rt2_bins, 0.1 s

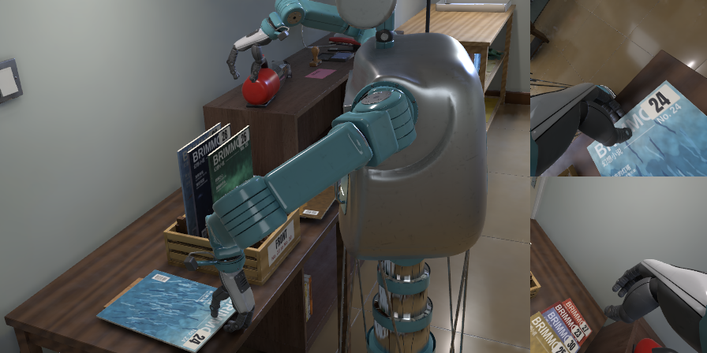R 440 -378 392, 17 0 -98, 98 0 17, 30, tips 15 24 125, 21 69 126, 4 69 126. L 388 247 22, 51 -19 -84, 79 -29 54, 24, tips 15 -27 124, 21 -66 125, 4 -66 125. Base. Camera 61 1285 842, 18 -89 -41, -98 -17 -6

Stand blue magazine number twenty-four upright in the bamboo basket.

0 128 128 128 128 128 128 174 128 128 128 128 128 128 128 128 128 130 127 128 128 129 128 187 128 128 128 128 128 128 128 127 128 128 128 128
